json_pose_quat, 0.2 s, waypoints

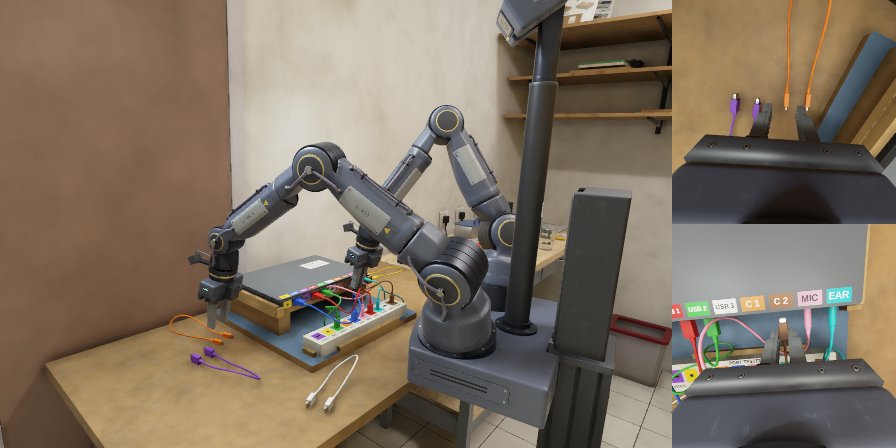R 426 -51 110, 25 -5 -97, -17 -99 1, 12. L 621 308 70, 17 2 -98, 13 -99 0, 34. Base. Camera -185 984 543, 54 -81 -21, -83 -56 2
{"right": {"position": [0.426, -0.051, 0.110], "rotation": [0.015, 0.988, -0.083, 0.129], "gripper": 0.012}, "left": {"position": [0.621, 0.308, 0.070], "rotation": [0.004, -0.994, -0.066, -0.087], "gripper": 0.034}, "base": [0.000, 0.000, 0.000]}

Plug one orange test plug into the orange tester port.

{"right": {"position": [0.432, -0.052, 0.110], "gripper": 0.000}, "left": {"position": [0.625, 0.306, 0.052], "rotation": [0.005, -0.993, -0.079, -0.087], "gripper": 0.024}}
